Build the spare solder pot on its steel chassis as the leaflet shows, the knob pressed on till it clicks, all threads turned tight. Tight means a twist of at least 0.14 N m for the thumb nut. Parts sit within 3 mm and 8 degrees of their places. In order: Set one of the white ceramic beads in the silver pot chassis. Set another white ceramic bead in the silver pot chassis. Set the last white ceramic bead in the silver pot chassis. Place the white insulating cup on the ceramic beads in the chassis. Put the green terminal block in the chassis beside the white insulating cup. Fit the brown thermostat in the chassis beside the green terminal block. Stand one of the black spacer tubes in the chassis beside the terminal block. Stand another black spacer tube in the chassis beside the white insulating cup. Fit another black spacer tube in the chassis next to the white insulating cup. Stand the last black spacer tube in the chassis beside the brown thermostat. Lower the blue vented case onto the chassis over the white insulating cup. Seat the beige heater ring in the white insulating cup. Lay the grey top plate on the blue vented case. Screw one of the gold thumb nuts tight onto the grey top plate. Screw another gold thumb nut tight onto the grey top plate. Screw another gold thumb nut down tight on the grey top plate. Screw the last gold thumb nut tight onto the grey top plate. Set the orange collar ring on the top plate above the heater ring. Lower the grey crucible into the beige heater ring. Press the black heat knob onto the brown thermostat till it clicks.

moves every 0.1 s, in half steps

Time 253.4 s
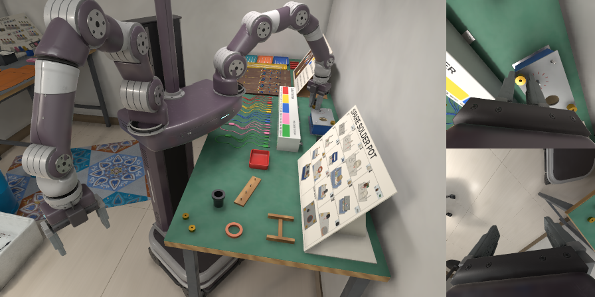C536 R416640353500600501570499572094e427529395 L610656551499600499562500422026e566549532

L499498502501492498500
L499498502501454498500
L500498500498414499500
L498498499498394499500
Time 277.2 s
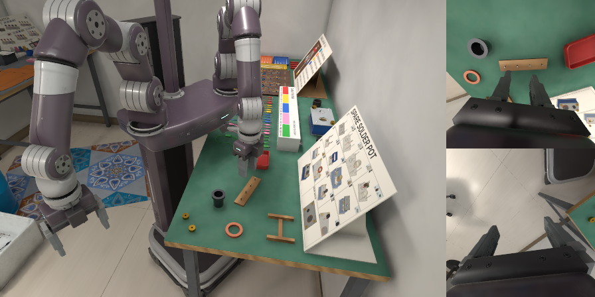C536 R416640352500600501570499572094e428529395 L516648421501600502566498575040e513531458

L419500425498474503500
L419498425498472503500
L419498425497472501500
L418500427497474501500
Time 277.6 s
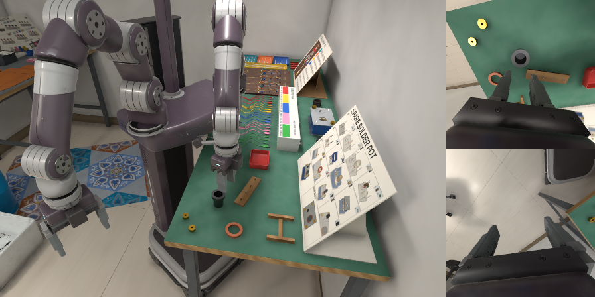C536 R416640352500600501570499572094e428529395 L499649405501600502549498587040e503537450

L418500424499474502500
L418500424499472502503
L419504425496472502500
L423512430496474502500
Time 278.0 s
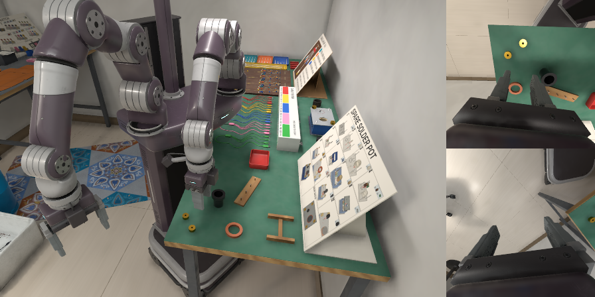C536 R416641352500600501570499572094e428529395 L482649388501600502530498595043e493546442

L444542450499482502500
L468570472499490502500
L487566487497496501500
L497546498
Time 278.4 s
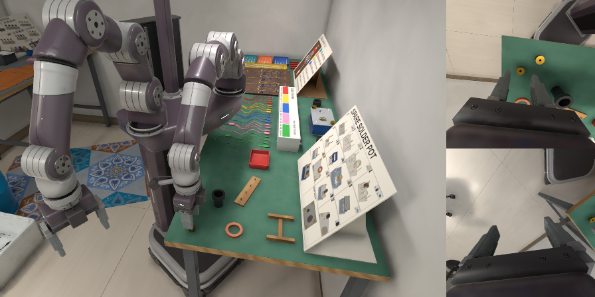C536 R416641352500600501570499572094e428529395 L476662383501600502524498597043e488560435

L499522502
L501508503
hold
hold
hold
